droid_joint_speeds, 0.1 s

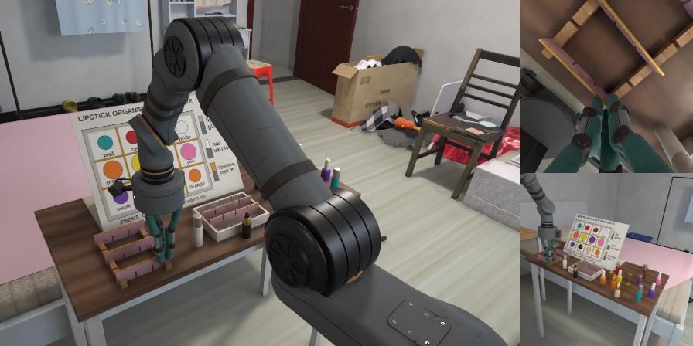R joints -6 2 48 96 -11 41 84, 617 46 796, 0 0 -100, 100 0 0, 7. Torso joints 718. Base. Camera -8 297 1375, 68 -55 -48, -60 -80 6

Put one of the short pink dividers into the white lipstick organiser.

[0.00, 0.00, -0.22, 0.04, -0.05, 0.18, -0.01, 1.00, 0.000, 0.000, 0.000, 0.00]
